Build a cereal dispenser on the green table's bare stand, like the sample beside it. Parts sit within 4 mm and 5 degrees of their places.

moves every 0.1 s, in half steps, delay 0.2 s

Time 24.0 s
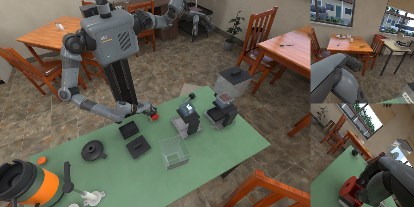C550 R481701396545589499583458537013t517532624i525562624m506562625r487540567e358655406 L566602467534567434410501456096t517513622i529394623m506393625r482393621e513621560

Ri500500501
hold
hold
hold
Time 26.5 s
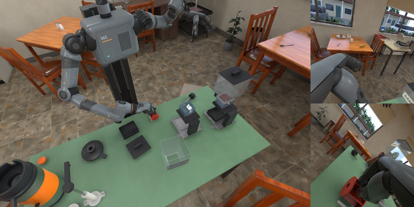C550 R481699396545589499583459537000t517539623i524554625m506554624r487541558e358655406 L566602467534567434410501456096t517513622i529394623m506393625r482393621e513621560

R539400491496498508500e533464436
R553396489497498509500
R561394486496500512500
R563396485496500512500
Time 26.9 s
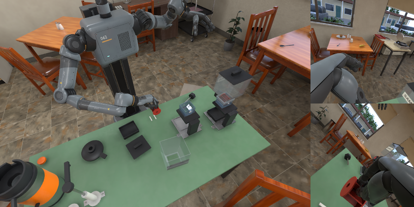C550 R485683395542591498584462539000t517539623i524553625m506554624r487542557e360648395 L566601467534567434410501456096t517513622i529394623m506393625r482393621e513621560

R564398485496500512500
R570400483494498515500
R580412481492498515500
R592424480493498517500
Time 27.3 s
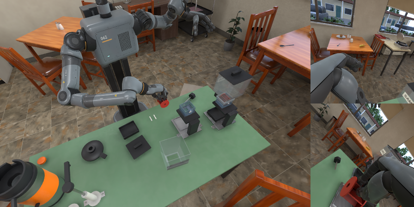C550 R499661391534594495587471540000t517539623i524554625m506554624r487542557e378638381 L566602467534567434410501456096t517513622i529394623m506393625r482393621e513621560

R604448476492498520500
R610474476490498520500
R600504477491498518500
R580526481492500515500
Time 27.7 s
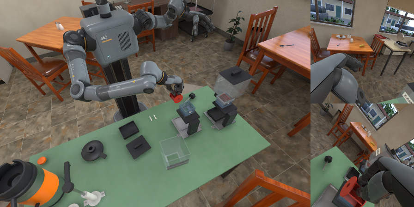C550 R521645386519598489589488543000t517539623i524554625m506554624r487542557e404624375 L566602467534567434410501455096t517513622i529394623m506393625r482393621e513621560

R547540489494500508500
R517540494
R501528496
hold
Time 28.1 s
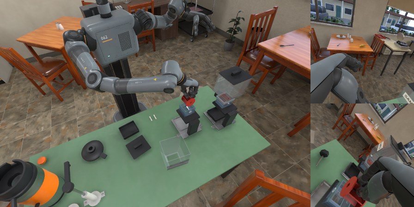C550 R535650383508599485590499544000t517539623i524554625m506554624r487542557e425615381 L567602467534567434410501456096t517513622i529394623m506393625r482393621e513621560

hold
hold
R500502500501500497500
R497502499503500497500
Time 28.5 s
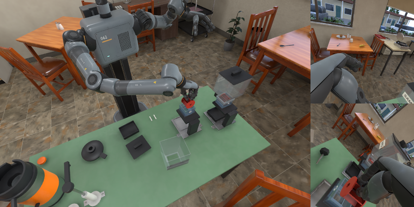C550 R535653382509598485590498544000t517539623i524554625m506554624r487542557e424616382 L566602467534567434410501456096t517513622i529394623m506393625r482393621e513621560

R497504497506500494500
R497508497508498491500
R497520499
R498530501t502513496i499491496m500495498r500501500
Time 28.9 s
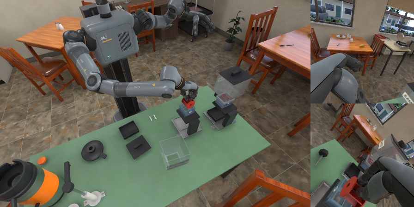C550 R535653382512598487590495544000t517539623i524554625m506554624r487542557e423618382 L566602467534567434410501456096t517513622i529394623m506393625r482393621e513621560

R500536500
R500538500
R500534500
R500532500
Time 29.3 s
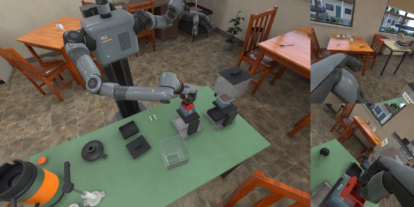C550 R535660382514598489589492545000t517539623i524553625m506554624r486543557e422622383 L566602467534567434410501456096t517513622i529394623m506393625r482393621e513621560

R498526501
R498518501
R500510500
hold
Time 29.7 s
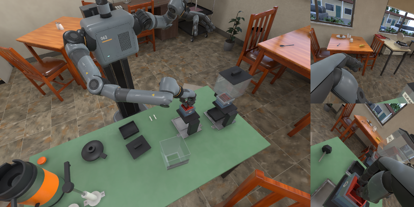C550 R535666382514598489589492545000t517539623i524553625m506554625r486543557e422625384 L566602467534567434410501456096t517513622i529394623m506393625r482393621e513621560

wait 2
Rt501506498i500495498m500497499
R499502498t501500500i500499500m500499500
Rt500499500i500501500m500501500
Rt500498500i500502500m500502500
Rt500498500i500502500m500503500
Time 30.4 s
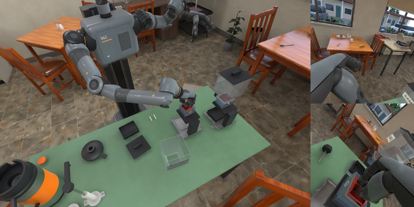C550 R535667382515598489589492545000t517538624i524554625m506555625r486543557e422625384 L566602467534567434410501456096t517513622i529394623m506393625r482393621e513621560

R500500500t500497500i500503500m500503500
Rt500494500i501507500m500505500r500499504
Rt500493500i501506500r500499505
R498488501m500503500r500499505
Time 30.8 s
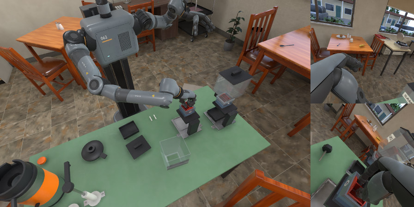C550 R535667382514598489589492545004t517537623i524556625m506557625r486543557e422625384 L566602467534567434410501456096t517513622i529394623m506393625r482393621e513621560

R496474501i500503500r500499505
R495456504t500499500i500501500r500499505
R493442504t500501500r500499504
R493442504t500502500i500499500
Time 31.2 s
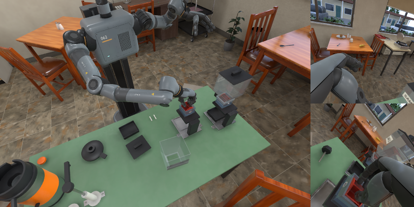C550 R534664382514598489589492545015t517530623i525562625m506561625r487541563e421624383 L566602467534567434410501456096t517513622i529394623m506393625r482393621e513621560

R495452504
R499472503
hold
hold
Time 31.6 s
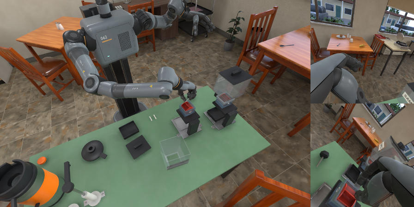C550 R533652383515598489589492545013t517532623i525562625m506561625r487541566e420620381 L566602467534567434410501456096t517513622i529394623m506393625r482393621e513621560

hold
R480508496510500492500t500497500i500503500m500503500
R457518491520500483500t500492500i501508500m500508500
R433528482529502473500t500486500i501513500m500514500
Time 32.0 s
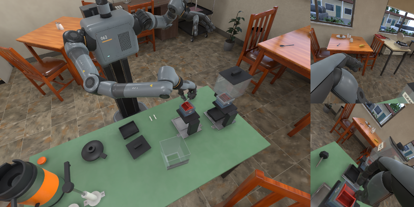C550 R533652383515598490589491545013t517532623i525562625m506561625r487541566e421619381 L566602467534567434410501456096t517513622i529394623m506393625r482393621e513621560

R416534477535506467500t500483500i502517500m500517500e391602522
R406540477539514466500t500482500i502518500m500518500e384608543
R404542479542520467500t500481500i502518500m500518500
R406542483542526469500t500481500i502518500m500518500
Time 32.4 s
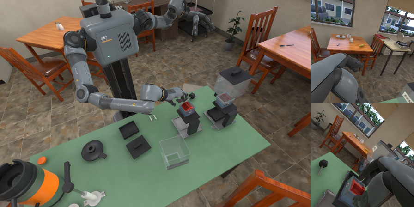C550 R519658380535593511586464536043t517517624i526577625m506577625r487541566e403635381 L566602467534567434410501456096t517513622i529394623m506393625r482393621e513621560

R406544483542532473500t500484500i501515500m500518500
R406544483539536478500t500484498i501515498m500516499
R406544483539540483500
R406542485539542489500e425536603
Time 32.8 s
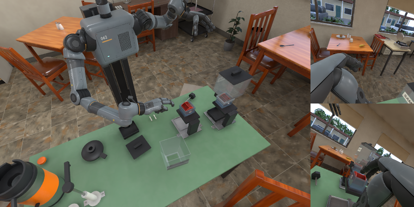C550 R499666377558577527579439503088t516495624i528599625m506599625r487541566e379654397 L566602467534567434410501456096t517513622i529394623m506393625r482393621e513621560

R404544486539542495500m500502500e429524602
R403544486536544501500
R402544484536544507500
R397544482536542513500
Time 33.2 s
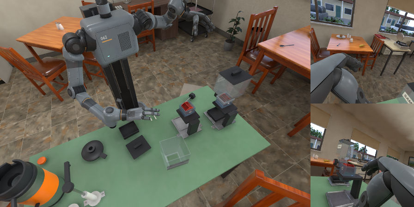C550 R479675373571565526570439462096t516487622i529606623m506607624r487541566e362662419 L566602467534567434410501456096t517513622i529394623m506393625r482393621e513621560

R394544481534540520500
R390544480533536529500e399432494
R397542482528528533500e405418469
R423530486522518527500
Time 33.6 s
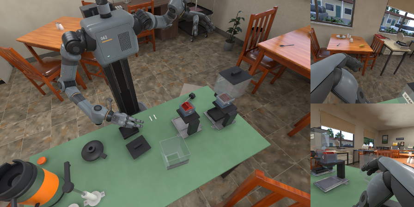C550 R456684369570568521558461429096t516487622i529606623m506607624r487541566e344657430 L566602467534567434410501456096t517513622i529394623m506393625r482393621e513621560

R454518490512508517500
R470512493508504512500
R480510498508502510500e471430438
R473512496508502512500e466384398
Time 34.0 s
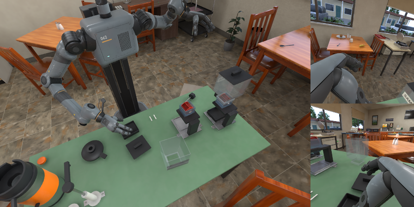C550 R441691367560576523554481418096t516487622i529606623m506607624r487541566e329643425 L566602467534567434410501456096t517513622i529394623m506393625r482393621e513621560

R463516489509504514500e477382406
R458518489510506516500e492406433
R454518490512506517500e501422451
R464514493509504514500e502444468
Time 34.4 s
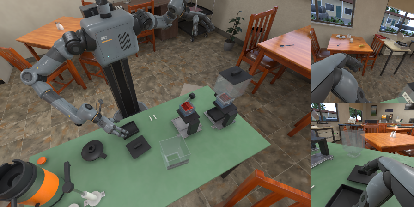C550 R434694365554580526553492416096t517487622i529606623m506607624r487541566e323624409 L566602467534567434410501456096t517513622i529394623m506393625r482393621e513621560

R482506498e500474487
Re501492496
R500500500
hold
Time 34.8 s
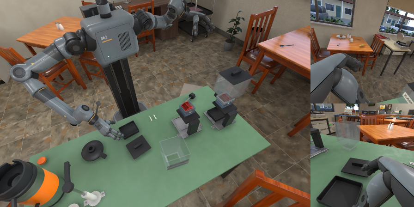C550 R428696364548583529551500414096t517487622i529606623m506607624r487541566e323612402 L566602467534567434410501456096t517513622i529394623m506393625r482393621e513621560

hold
R505510503
R514528504501500502500
R521540506
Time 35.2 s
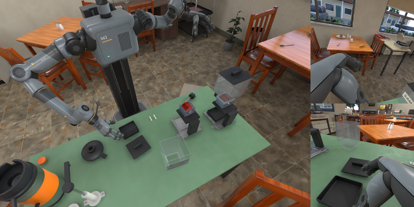C550 R428696364548583529551500414096t517487622i529606623m506607624r487541566e323612401 L566602467534567434410501456096t517513622i529394623m506393625r482393621e514621560

R522546508503500501500
R518540509
R511530507
R506518504
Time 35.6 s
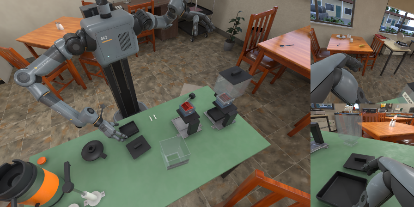C550 R432705366547583530551502414096t517487622i529606623m506607624r487541566e328616398 L566602467534567434410501456096t517513622i529394623m506393625r482393621e514621560

hold
hold
hold
R500500500
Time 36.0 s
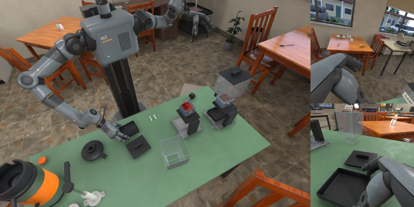C550 R434708367547583530551502414096t517487622i529606623m506607624r487541566e329620397 L566602467534567434410501456096t517513622i529394623m506393625r482393621e514621560

hold
Rt500503501i499492501m500496500
Rt500505501i499491501m500495500
Ri499492501m500495500
Rt500503501i499494500m500495500
Rt500507500i499494500m500495500
Rt500504501i500499500m500495500
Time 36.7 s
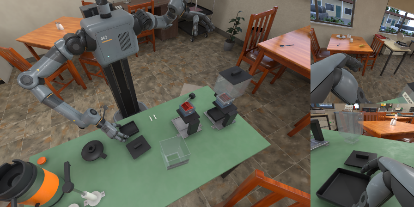C550 R434708367547583530551502414094t517491623i528598624m506604624r487541566e330620397 L566602467534567434410501456096t517513622i529394623m506393625r482393621e514621560

Rt500502500m500494500
Rm500495500
Rt501504501i500496501m500499500
Rt501512502i500494501m500498500r500500499
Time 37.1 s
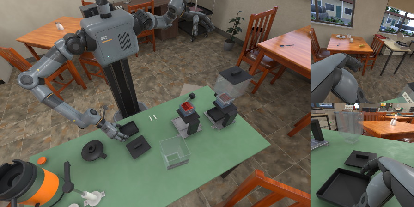C550 R434708367547583530551502414088t516493623i528597624m506598624r487541566e330620397 L566602467534567434410501456096t517513622i529394623m506393625r482393621e514621560

Rt501518503i499492501m500495501r500500497
Rt500520502i499490501m500492500
Rr500500497
Ri499489501r500500497
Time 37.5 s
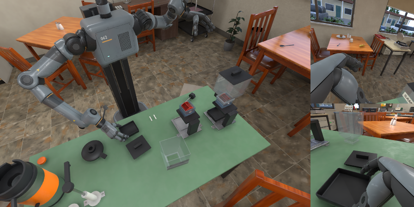C550 R434708367547583530551502414085t517495623i528596625m506597625r487541564e329620397 L566602467534567434410501456096t517513622i529394623m506393625r482393621e514621560

hold
Rr500500497
hold
Rt502518502r500501497
hold
R497502499
Rr500501498
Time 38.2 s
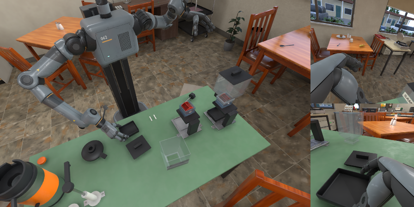C550 R434708367548583530551501414085t516495623i528596625m506597625r487541559e329620397 L566602467534567434410501456096t517513622i529394623m506393625r482393621e514621560

hold
hold
R500482500
R504462501e501452477
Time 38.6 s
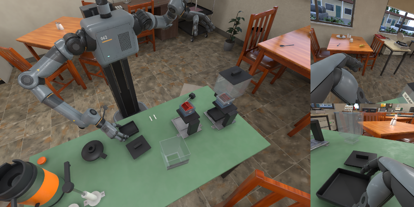C550 R434708367548583530551501414085t516495623i528596624m506597624r486542557e329620398 L566602467534567434410501456096t517513622i529394623m506393625r482393621e514621560

R525448500500502500500e516438459
R547448503i500496500m500488500e533442447
R578462501500504500500e550474443
R600486502500506500500
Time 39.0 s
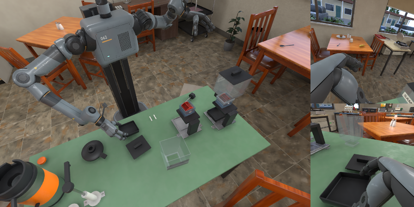C550 R436702367548583530551502414080t517497624i527589625m506599624r486542556e330612393 L566601467534567434410501456096t517513622i529394623m506393625r482393621e513621560

R611500505500506500500
R616502505500506500500
R614504508500506500500t500515501i500498500
R614506506500508500500e599536467
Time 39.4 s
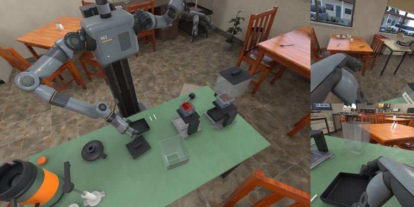C550 R452697367548583528548502412080t517497624i527590625m506599624r486542556e344612381 L566602467534567434410501456096t517513622i529394623m506393625r482393621e513621560

R614508506500508500500e603532474
R614508506500506500500e604532484
R611508511500504500500e603532493
R609508518498504501500e602530502
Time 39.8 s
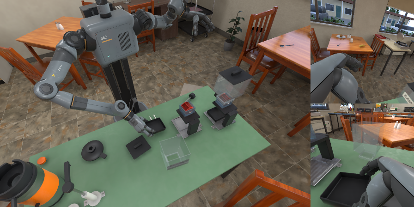C550 R477699368549583526544502410080t517498624i527590625m506599624r486542556e366619373 L566602467534567434410501456096t517513622i529394623m506393625r482393621e513621560

R608508525e602528510
R608506531e601524519
R601506531e592522524
R503506497500500500500i500496501m500491500
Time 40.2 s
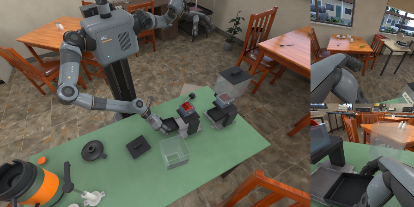C550 R503701372549583524541502409080t514497623i527589625m506598624r486542556e388625373 L566601467534567434410501456096t517513622i529394623m506393625r482393621e514621560

R503502497
hold
hold
hold
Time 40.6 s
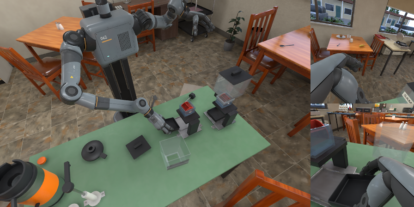C550 R505701372549584524541501409080t515496623i527589625m506598624r486542556e389625373 L566601467534567434410501456096t517513622i529394623m506393625r482393621e513621560

R502502499
R500502500
R498500501
R497500499
R495498497501502497500
R495496497503502495500 L499500498
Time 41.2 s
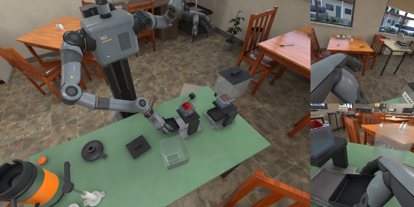C550 R505701372549584524541501409080t515496623i527589626m506598624r486542556e389625373 L566602467534567434410501456096t517513622i529394623m506393625r482393621e513621560

R492494496503500491500t500516502m500490500
R492494496503500489500
R495496497504500488500
R497498497504500488500
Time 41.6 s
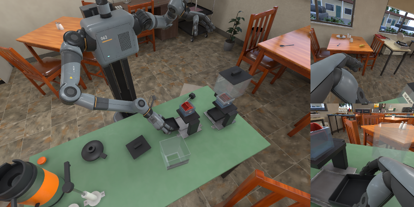C550 R504700372552582524541501409080t516497623i527589626m506598624r486542556e386627374 L566602467534567434410501456096t517513622i529394623m506393625r482393621e514621560

R499500496504500486500
R499502498506500485500
R500502500506498487500
R500502500504498488500
